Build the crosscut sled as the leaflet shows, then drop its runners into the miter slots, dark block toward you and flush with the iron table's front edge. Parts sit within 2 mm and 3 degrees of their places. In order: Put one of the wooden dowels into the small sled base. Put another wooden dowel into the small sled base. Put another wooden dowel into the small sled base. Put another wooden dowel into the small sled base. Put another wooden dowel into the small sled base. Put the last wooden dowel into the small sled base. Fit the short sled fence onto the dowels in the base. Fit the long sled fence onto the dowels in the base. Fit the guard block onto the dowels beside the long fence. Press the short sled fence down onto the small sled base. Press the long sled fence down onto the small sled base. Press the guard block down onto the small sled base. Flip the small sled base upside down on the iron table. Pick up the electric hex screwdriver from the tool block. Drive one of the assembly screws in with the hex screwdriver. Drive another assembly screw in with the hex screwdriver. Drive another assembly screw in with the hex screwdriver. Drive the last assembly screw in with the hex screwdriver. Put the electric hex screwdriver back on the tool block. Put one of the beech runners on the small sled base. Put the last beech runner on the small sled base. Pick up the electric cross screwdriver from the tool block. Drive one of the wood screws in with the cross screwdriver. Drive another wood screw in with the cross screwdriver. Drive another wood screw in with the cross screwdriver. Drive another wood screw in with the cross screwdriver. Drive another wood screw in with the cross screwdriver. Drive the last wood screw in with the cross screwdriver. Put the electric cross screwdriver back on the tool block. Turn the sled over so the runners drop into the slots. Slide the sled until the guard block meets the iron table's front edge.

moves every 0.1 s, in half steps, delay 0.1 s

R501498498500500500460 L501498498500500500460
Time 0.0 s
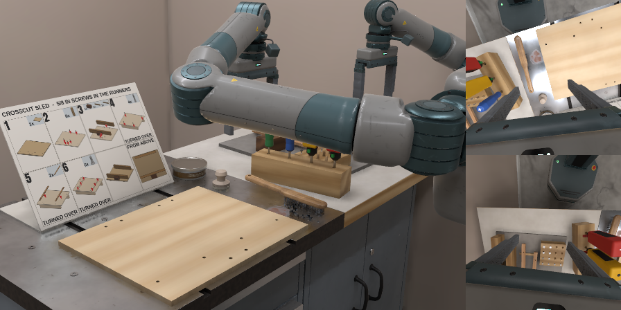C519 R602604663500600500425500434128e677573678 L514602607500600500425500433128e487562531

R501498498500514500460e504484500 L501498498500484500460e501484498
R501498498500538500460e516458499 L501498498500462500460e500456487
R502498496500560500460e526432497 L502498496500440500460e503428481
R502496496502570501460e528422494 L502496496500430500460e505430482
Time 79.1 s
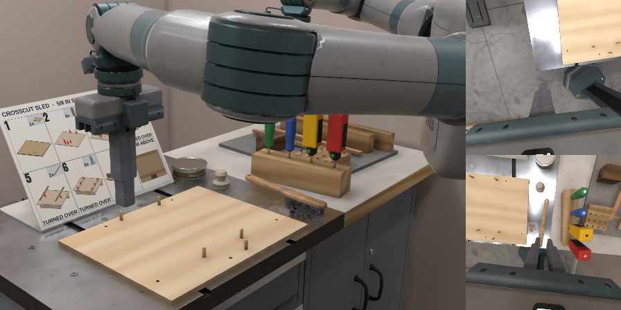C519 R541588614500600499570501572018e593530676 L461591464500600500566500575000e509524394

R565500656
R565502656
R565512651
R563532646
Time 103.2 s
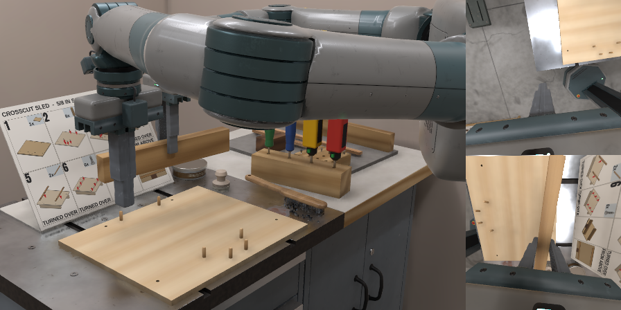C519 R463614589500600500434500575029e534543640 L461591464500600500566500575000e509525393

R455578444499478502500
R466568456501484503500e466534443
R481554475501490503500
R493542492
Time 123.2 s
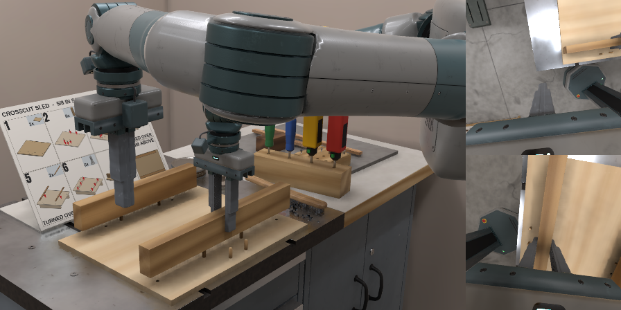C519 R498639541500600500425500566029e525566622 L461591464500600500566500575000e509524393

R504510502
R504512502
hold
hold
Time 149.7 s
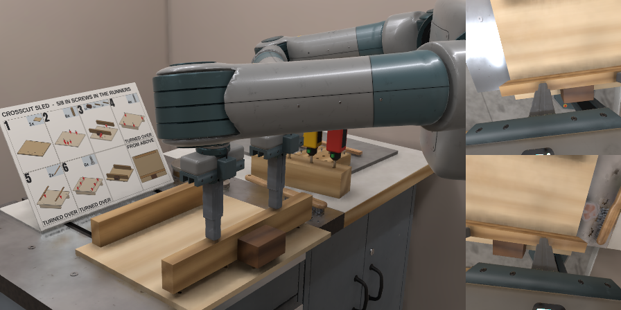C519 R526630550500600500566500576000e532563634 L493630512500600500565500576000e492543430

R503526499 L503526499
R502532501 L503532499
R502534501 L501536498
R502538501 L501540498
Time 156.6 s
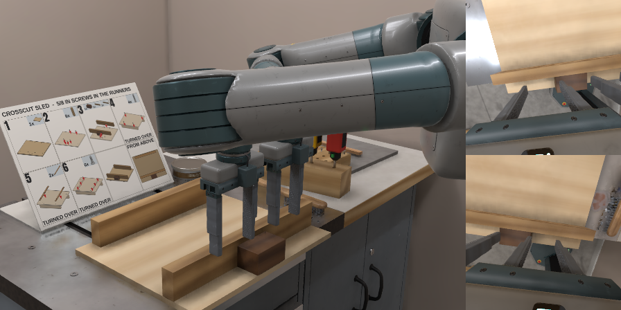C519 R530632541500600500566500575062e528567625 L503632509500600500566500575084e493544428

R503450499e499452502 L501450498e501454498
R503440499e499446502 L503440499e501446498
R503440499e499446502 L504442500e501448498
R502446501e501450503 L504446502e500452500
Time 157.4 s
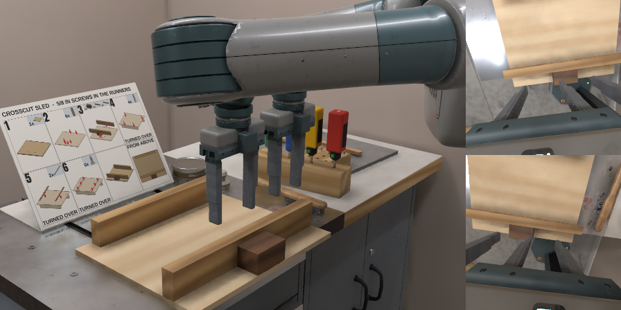C519 R530615541500600500566500575062e527551625 L503615509500600500566500575084e493529428

R503450499e502450501 L503450499e500452500
R503456499e504454502 L503456499e500456500
R503472499e504468502 L503472499e500468500
hold
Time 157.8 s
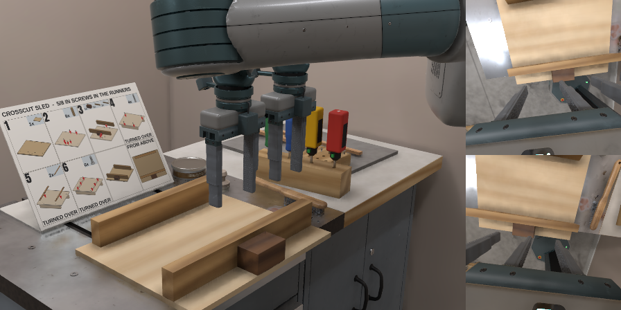C519 R530607541500600500566500575062e527543625 L503607509500600500566500575084e493520428

hold
hold
hold
hold
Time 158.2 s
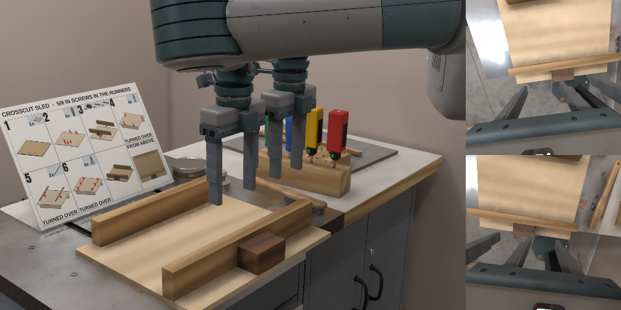C519 R530606541500600500566500575062e527541625 L503606509500600500566500575084e493518428

hold
B498505499
B492516495
B485529491
L504498491502500501500 B482536489
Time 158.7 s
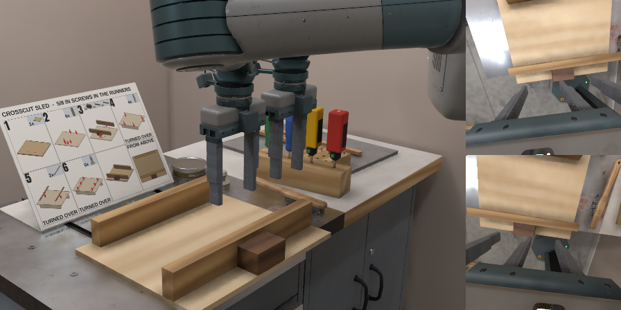C519 R531607540500600499566500575062e529541623 L503607508500600499566500575084e493518426

L506496487 B484533490
B490521494
hold
hold
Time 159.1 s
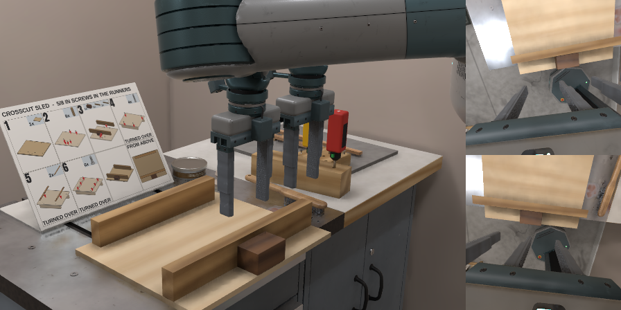C519 R537606525499600501568500573062e536541612 L509606495500600501568500573084e495518416

hold
hold
hold
hold
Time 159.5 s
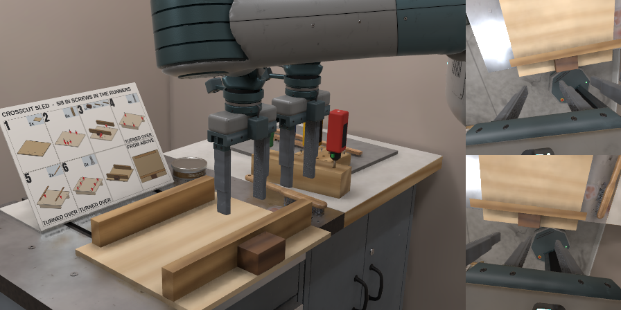C519 R536607530500600499569500573062e536541613 L507607499500600499568500573084e495518417

hold
hold
hold
hold
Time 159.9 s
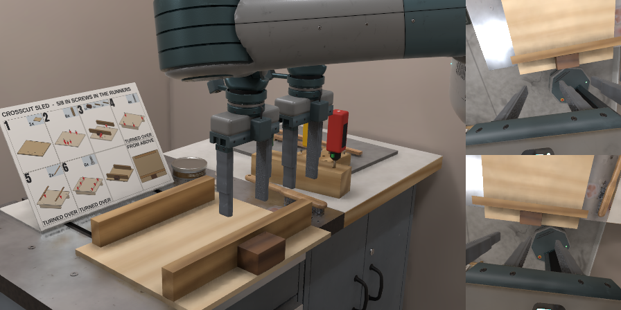C519 R536606527500600500568500573062e536541612 L508606496500600500568500573084e495518416

hold
R497494505 L507500499504498502500
R470480537 L523516507517488502500
R438464579 L545534518535474502500
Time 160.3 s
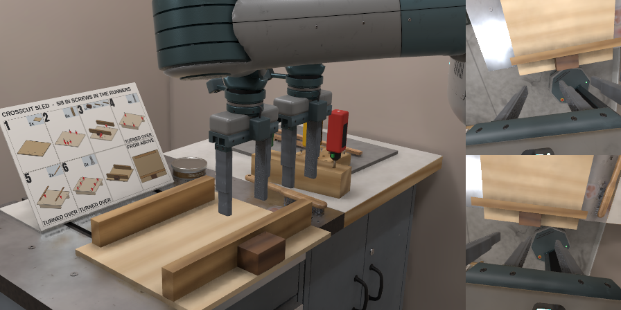C519 R536606528500600500568500573062e536541612 L508606498500600500568500573084e495518416

R416450610 L561548526548466502500
R408444621 L565550531555462503500
R413444624500498500500 L565548531555462503500
R424448629e563446574 L564546528555462501500
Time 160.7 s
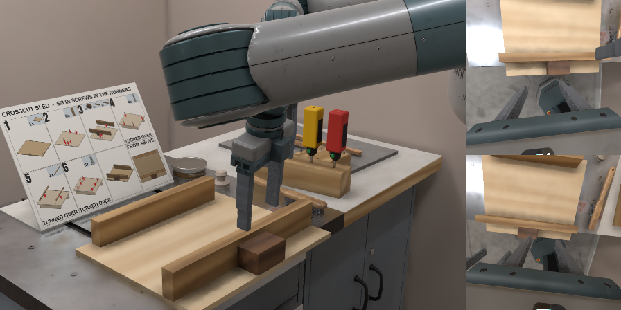C519 R523599544500600500568500573062e544532626 L516614501496597523555482582084e499531405

R456454637e578452580 L563544527555462501500
R490462640 L560542523553464502500
R515472613 L546530519541470503500
R522484576 L531518513528480503500e562572462
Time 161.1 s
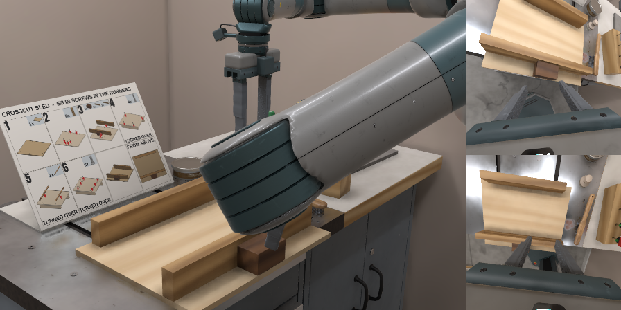C519 R513591567501600500568500574062e557524640 L526622506487585551536456582084e513554391

R520492546 L518510509519488503500e544546475
R516496535 L513508506515490501500e547548477
R515494532 L510510503515490501500e563560473
R517492533 L513506506515490501500e581578472
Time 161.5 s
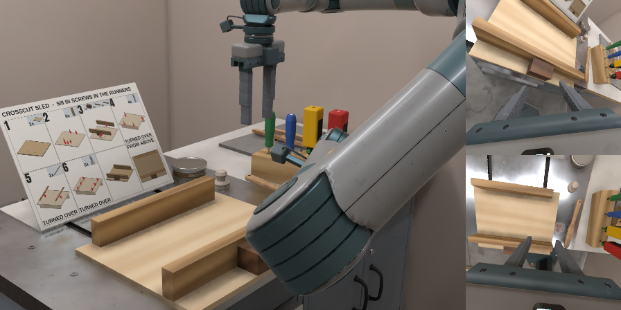C519 R517589578500600500568500574062e567522647 L531625508481577561528445579084e523566385

R519492534 L516504508514492503500e605594474
R520494535500498500500 L515506505513492502500e628604477
R520494537 L511506505514490503500e648606483
R520494539 L507508504515488501500e661602491
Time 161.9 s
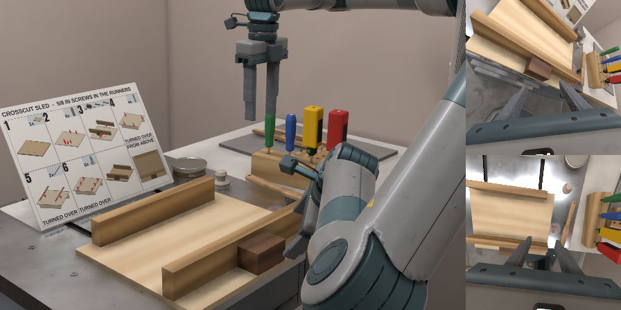C519 R519588584500600500567500574062e573521650 L533626510477572566524439575084e539581381

R522494540 L505508503517488502500e664592500
R522494540 L506508501517486502500e659578508
R524494541 L506510501516486504500e649566515
R522494540 L508508502516486504500e636552519
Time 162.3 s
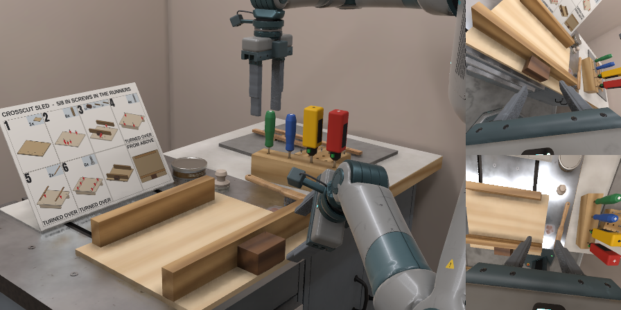C519 R523588592500600500567500574062e581520654 L534627510473565571520432571084e566597380

R525494544 L505510503516486504500e631544524
R537494561 L506514505523482503500e654540533
R551494582 L507522508532476503500e674534541
R568494601 L506530510539470502500e684524548
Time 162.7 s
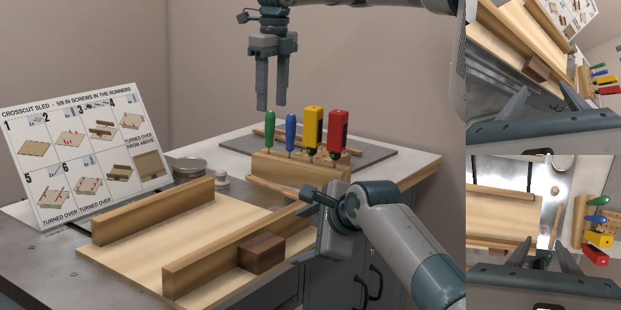C519 R527587600500600500567500574062e589519657 L534629511466558574515425565084e590605384

R580496616502498501500 L501538512546466503500e676514559
R588496627 L495542511552462504500e653508570
R590498633 L487542509554460505500e621508572
R587498625 L482538504555458503500
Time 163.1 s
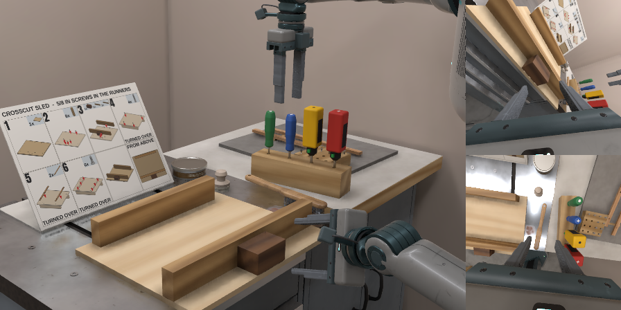C519 R539586619500600500566500575062e613517662 L535636513452537580506411545084e619608393

R576498608 L479534503555458503500
R558498581 L482534500551460501500e500516540
R533498546 L483530498544466502500e478518534
L487524495533474501500
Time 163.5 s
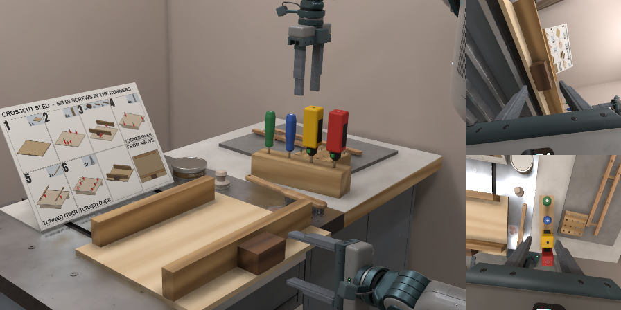C519 R553586639500600500566501575062e634514662 L532642515433511574500401515084e628610402

hold
L498504499508494502500
hold
hold
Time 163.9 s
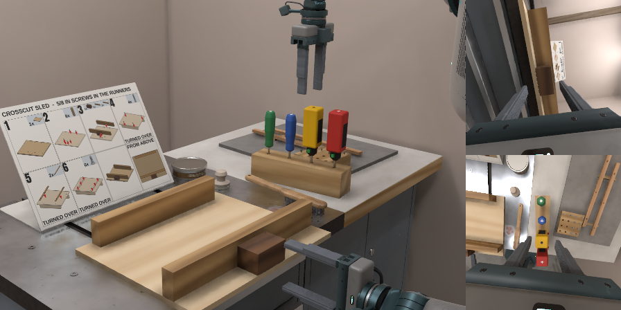C519 R554587642500600500566500575062e637513662 L530645514425500566500400500084e624612405

R504496497
hold
hold
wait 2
L502498496
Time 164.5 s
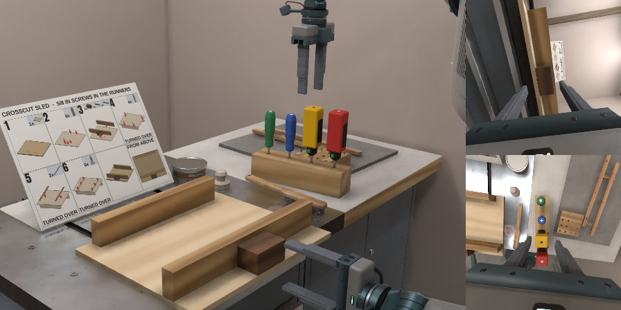C519 R554586642500600500566500575062e637513662 L530645514425500566500400500084e624612405

R502496496 L500496496
hold
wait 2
L486498511
L472498524
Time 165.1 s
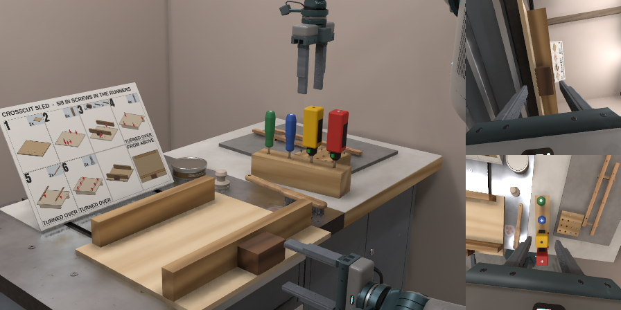C519 R554586642500600500566500575062e637513662 L530645514425500566500400500084e624612405

L460498536
L456500538
L456500538
L457498537
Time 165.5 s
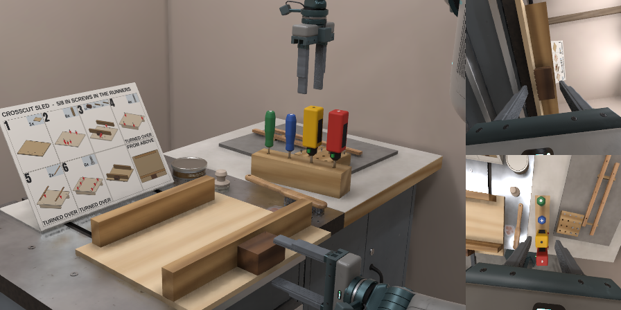C519 R554586642500600500566500575062e637513662 L524645519425500566500400500084e620615410

L464500531
L471500526
L481498515
hold
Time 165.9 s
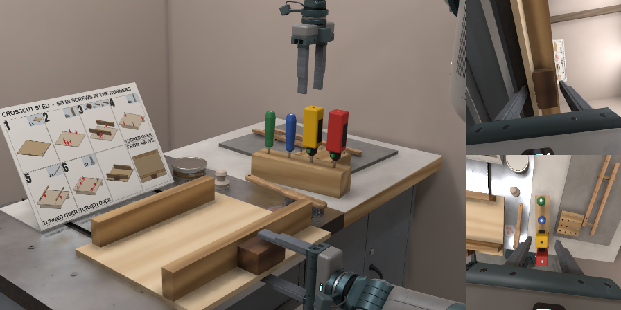C519 R554586642500600500566500575062e637513662 L517645525425500566501400500084e615617416

hold
hold
hold
L502500496501500498460
L502500496501500498460
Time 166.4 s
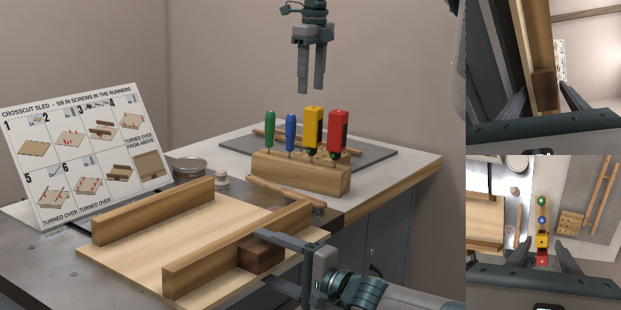C519 R554586642500600500566500575062e637513662 L516645526425500566500400500084e614617418

L501498498500500500460
L501496498500500500460
L501496498500500500460
L501496498500500500460
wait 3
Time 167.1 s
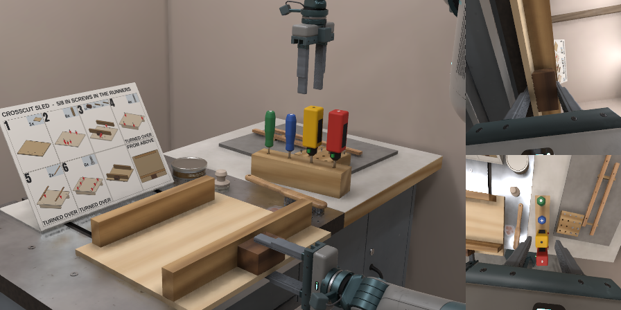C519 R554586642500600500566500575062e637513662 L516645526425500566500400500060e614617417

hold
hold
hold
hold
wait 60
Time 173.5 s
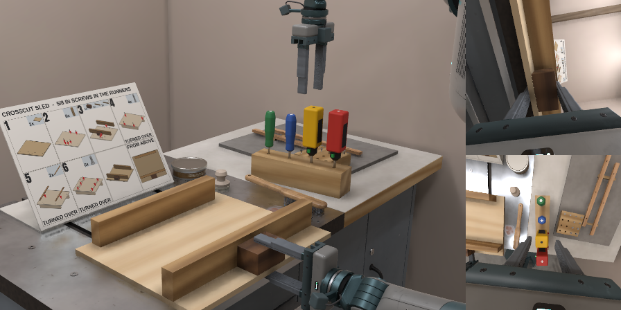C519 R554586642500600500566500575062e637513662 L516645526425500566500400500060e614617417

hold
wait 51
R475496452500500500460
R448498407500500500460
R425498368500498500460
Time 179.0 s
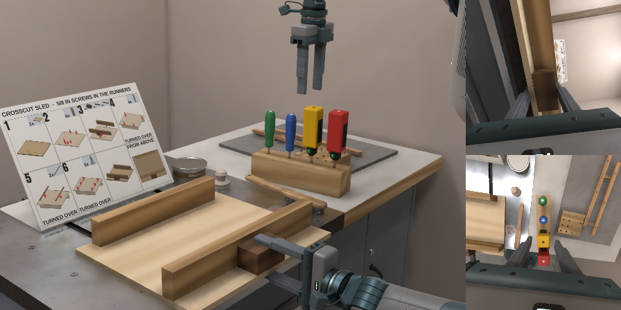C519 R553586638500600500566500575044e636514662 L516645526425500566500400500060e614617417

R422498362500498500471
R425500359e354514492
R430504359
R441514359
